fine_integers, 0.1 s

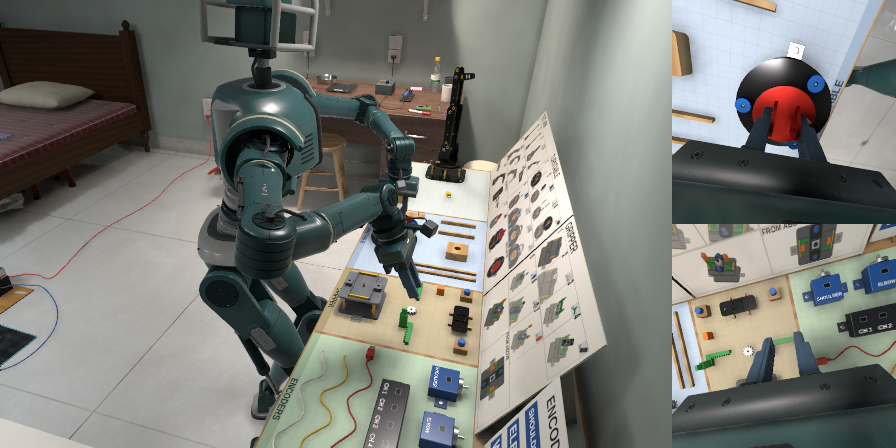R 365 -334 935, 40 -13 -91, -30 -95 1, 27. L 383 119 864, 0 0 -100, -96 29 0, 32. Base. Camera 189 -1161 1547, 1 87 -49, 100 0 2
36454,-33395,93462,29664,-4519,6515,2658,38288,11890,86377,-18689,25237,-70,3185,0,0,0

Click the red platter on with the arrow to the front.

36437,-33404,93471,29662,-4522,6515,2658,38301,11887,86564,-18686,25229,-77,2236,-13,17,2
